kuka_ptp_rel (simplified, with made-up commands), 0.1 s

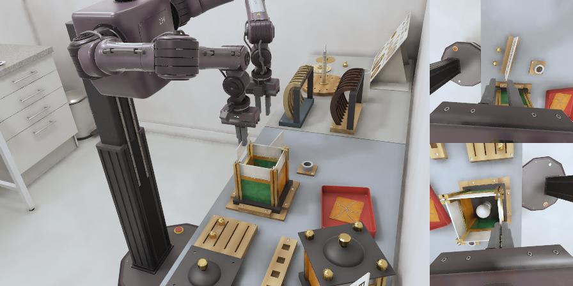R joints 98 15 -112 107 -67 1 92, 388 -2 213, 0 4 -100, -100 1 0, 2. L joints 103 50 -119 121 -69 -2 67, 391 201 218, 0 0 -100, 100 -2 0, 22. Torso joints 825. Base. Camera 805 -986 882, -40 75 -53, 91 40 -11

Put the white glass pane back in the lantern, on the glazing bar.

R: PTP_REL {A1 -0.20, A2 0.04, A3 -0.17, A4 -0.02, A5 0.16, A6 -0.24, A7 -0.09}
R: GRIP(0.2)
